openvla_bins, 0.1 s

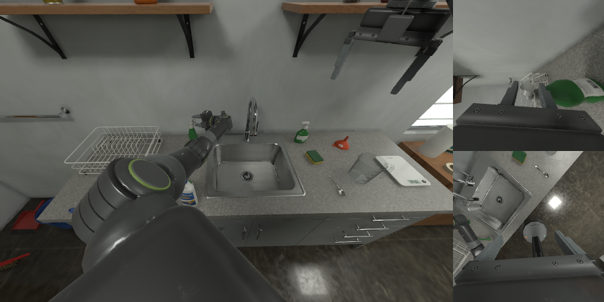R 315 -163 354, 0 71 71, 72 49 -49, 110. L -178 -175 899, -83 -15 54, 23 78 58, 42. Camera 1652, 0 -70 -71

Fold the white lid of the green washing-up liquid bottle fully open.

128 128 128 128 128 128 255 129 129 129 128 128 128 97
